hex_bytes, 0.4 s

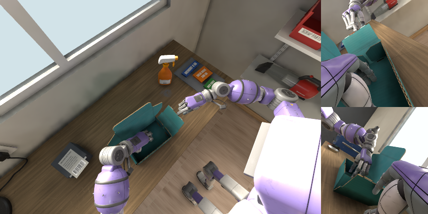R 120 695 269, -53 82 -22, -76 -57 -31, 21, tips 15 22 124, 15 72 125, 6 44 74, -10 40 66. L -69 741 117, 8 100 2, -69 7 -72, 59, tips 15 -10 125, 21 -84 125, 4 -85 125, -12 -85 121. Base. Camera 1577, 1 92 40, 100 -1 0

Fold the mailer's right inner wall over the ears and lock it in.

800800800800800800C798008008008008008008008008008008008007DD84790A75E80A7FA61F8018188007FF7FF80180180F800800800800800800800
